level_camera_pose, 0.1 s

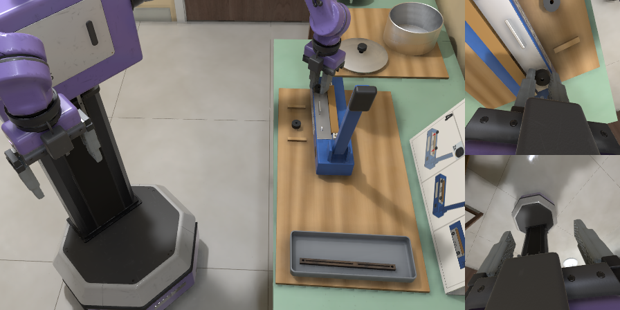R -280 586 449, 0 100 0, -74 0 -67, 94. L 209 869 936, 0 100 0, -74 0 67, 24. Base. Camera 957, -2 78 63, 100 3 0
R430646362500600500426500433094 L552717484500600500426500567024 B500500500

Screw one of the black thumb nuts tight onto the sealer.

L552717484500600500426500568034
